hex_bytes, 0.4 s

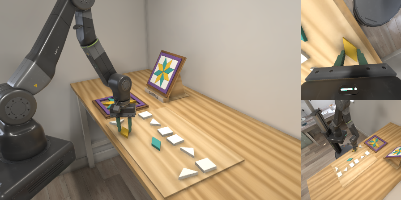R -138 553 936, 0 100 0, -100 0 6, 37. Base. Camera 584, -1 40 92, 100 4 0

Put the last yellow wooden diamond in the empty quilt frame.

6E58446567FB801839C03800800800
